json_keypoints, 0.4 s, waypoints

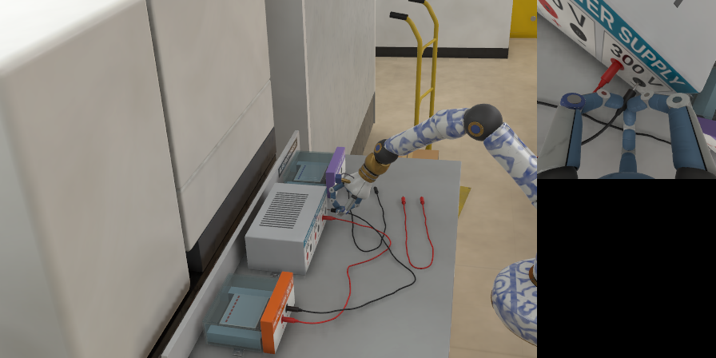R 697 -170 47, 59 11 -80, 19 -98 0, 7, tips 0 -13 133, 9 5 128, -6 9 133. Base. Camera 325 1571 1109, 28 -84 -47, -96 -28 -7
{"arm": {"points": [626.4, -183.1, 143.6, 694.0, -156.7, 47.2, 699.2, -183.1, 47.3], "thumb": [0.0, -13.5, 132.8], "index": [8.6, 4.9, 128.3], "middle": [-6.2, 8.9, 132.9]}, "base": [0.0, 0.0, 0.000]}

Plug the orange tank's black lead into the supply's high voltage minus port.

{"arm": {"points": [631.1, -184.3, 139.5, 699.6, -161.4, 43.1, 703.4, -181.0, 43.2], "thumb": [0.0, -7.6, 128.9], "index": [8.6, 4.9, 129.3], "middle": [-0.3, 1.0, 126.0]}, "base": [0.1, 0.0, 0.000]}
